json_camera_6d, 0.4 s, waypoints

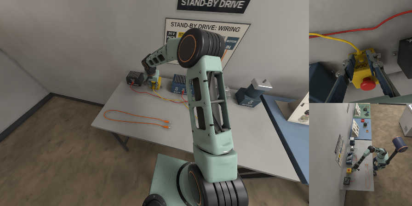R -8 -143 846, 8 32 95, -97 -21 15, 32. Base. Camera 643, 0 -61 -79
{"arm": {"position": [-0.008, -0.143, 0.846], "rotation": [-0.244, 0.925, -0.290, -0.967, -0.208, 0.149], "gripper": 0.032}, "base": [0.000, 0.000, 0.000]}

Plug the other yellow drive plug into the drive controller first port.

{"arm": {"position": [-0.007, -0.152, 0.822], "rotation": [-0.268, 0.920, -0.286, -0.960, -0.228, 0.165], "gripper": 0.032}, "base": [0.000, 0.000, 0.000]}
